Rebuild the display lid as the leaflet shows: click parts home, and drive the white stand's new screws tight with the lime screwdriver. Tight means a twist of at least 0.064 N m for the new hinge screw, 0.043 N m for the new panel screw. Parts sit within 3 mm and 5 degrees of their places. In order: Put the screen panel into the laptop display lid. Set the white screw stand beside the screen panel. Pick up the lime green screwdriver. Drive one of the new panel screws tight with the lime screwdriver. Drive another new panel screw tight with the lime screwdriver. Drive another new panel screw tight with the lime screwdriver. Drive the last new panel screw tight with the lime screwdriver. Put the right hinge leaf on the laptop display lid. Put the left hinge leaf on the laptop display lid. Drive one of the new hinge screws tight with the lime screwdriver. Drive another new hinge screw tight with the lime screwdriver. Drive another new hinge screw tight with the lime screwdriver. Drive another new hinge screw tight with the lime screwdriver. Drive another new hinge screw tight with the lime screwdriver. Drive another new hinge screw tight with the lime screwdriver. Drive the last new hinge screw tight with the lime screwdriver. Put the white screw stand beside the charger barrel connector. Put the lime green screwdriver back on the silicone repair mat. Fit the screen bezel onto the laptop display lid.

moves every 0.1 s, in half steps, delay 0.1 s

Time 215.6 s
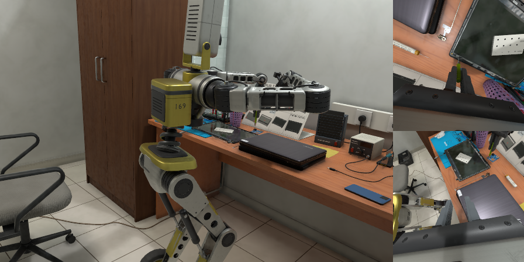C517 R580584622465571561587500550030e600551516 L589616711498600502406498534010e518561700

L498500499501380498500e497494501
L500500500501378496500
L500500500503378499500
L501500498503380499500
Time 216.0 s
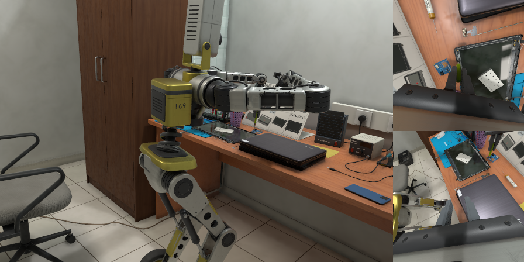C517 R580584622465571561587500550030e600550516 L589616711499600502415500448010e518560700

L501500498503380499500
L500500500503388499500
L500500500501430498500
L500500500501474498500
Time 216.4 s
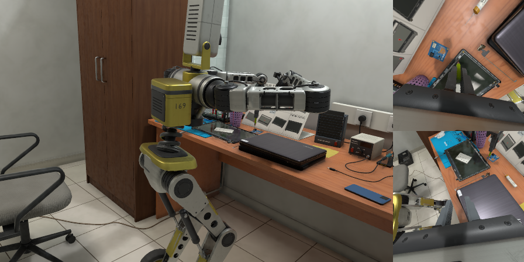C517 R580584622465571561587500550030e600550516 L589616710498600502481501402010e519560699

hold
hold
hold
L499506497
L497514497500502500500
